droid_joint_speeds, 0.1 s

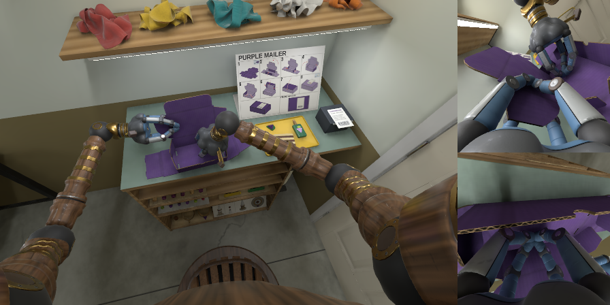R joints 42 41 -90 111 37 -80 6, 624 31 877, 29 32 -90, 50 75 43, 0, tips 0 -8 173, 10 2 175, -1 12 176, -11 1 175. L joints 61 37 -73 80 118 -78 -1, 675 143 985, 5 -99 -11, -100 -4 -6, 0, tips 0 7 177, 13 4 180, 6 -11 178, -7 -8 174. Torso joints 413. Base. Head -7 57. Camera 102 -9 1644, 54 -7 -84, -13 -99 0

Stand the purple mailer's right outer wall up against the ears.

[0.00, 0.00, 0.00, 0.00, 0.00, 0.00, 0.00, 1.00, 0.000, 0.000, 0.000, 0.000, 0.000, 0.000, 0.000, 0.000, 0.000, 0.000, 0.001, 0.010, 0.05, -0.01, -0.05, 0.07, -0.04, 0.02, 0.19, 1.00, 0.000, 0.000, 0.000, 0.000, 0.000, 0.000, 0.000, 0.000, 0.000, 0.000, 0.000, 0.000, 0.000, 0.000, 0.000, 0.00, 0.00, 0.00]
